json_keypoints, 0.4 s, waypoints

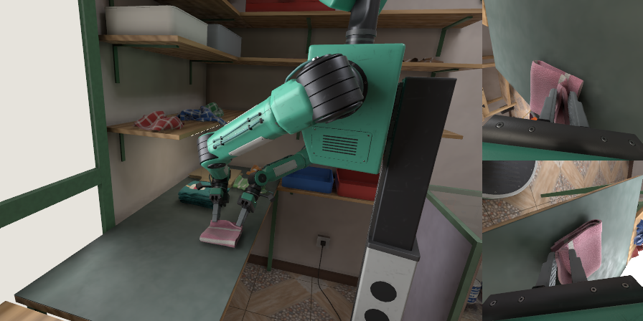R 400 -37 833, 3 67 -74, -14 74 66, 21. L 494 -2 840, -29 61 -74, 15 -73 -67, 20. Base. Camera -29 834 1387, 43 -86 -28, -88 -46 5
{"right": {"points": [397.1, -117.8, 921.7, 403.3, -52.7, 818.9, 397.3, -22.2, 846.2]}, "left": {"points": [528.2, -75.5, 928.4, 497.0, -16.3, 826.9, 491.0, 12.7, 853.4]}, "base": [0.0, 0.0, 0.000]}

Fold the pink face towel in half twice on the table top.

{"right": {"points": [399.0, -125.1, 951.6, 407.3, -68.5, 843.7, 400.2, -33.2, 871.2]}, "left": {"points": [531.6, -89.0, 952.4, 500.8, -31.8, 849.2, 494.3, 0.3, 878.2]}, "base": [0.1, 0.0, -0.001]}
